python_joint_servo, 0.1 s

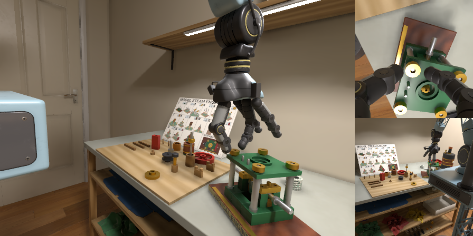R joints 20 23 2 127 -2 25 4, 559 -169 974, 8 -3 -100, 93 -36 9, 30, tips 0 -28 176, 30 125 157, 0 26 178, -30 125 156. Torso joints 547. Camera 132 -349 1096, 73 66 -15, 68 -74 5
arm.servo_j([0.349, 0.406, 0.028, 2.219, -0.039, 0.430, 0.077])
arm.gripper.move(0.030)
arm.move_thumb(0.000, -0.028, 0.176)
arm.move_index(0.030, 0.125, 0.157)
arm.move_middle(0.000, 0.026, 0.178)
arm.move_ring(-0.030, 0.125, 0.156)
torso.move(0.547)

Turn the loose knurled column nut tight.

arm.servo_j([0.444, 0.413, 0.123, 2.217, -0.076, 0.430, -0.167])
arm.move_index(0.030, 0.125, 0.156)
